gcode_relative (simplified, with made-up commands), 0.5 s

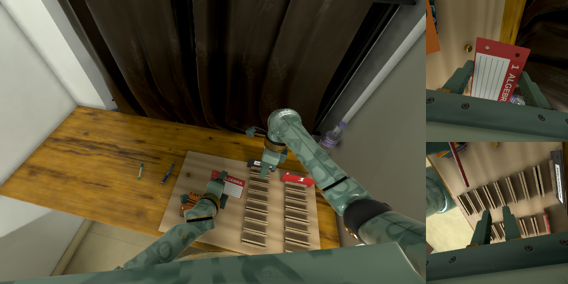R 394 -210 946, -22 12 -97, 86 -44 -25, 20. L 384 -62 894, 72 -38 -58, 52 -25 81, 76. Base. Camera 96 -6 1541, 60 -5 -80, -9 -100 0

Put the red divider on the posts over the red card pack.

T1 G91 G1 X7.5 Y-114.4 Z-39.2 A-3.6 B-6.7 C5.3 S19.8
T2 G91 G1 X-16.0 Y35.1 Z-21.2 A9.0 B18.1 C4.2 S72.6
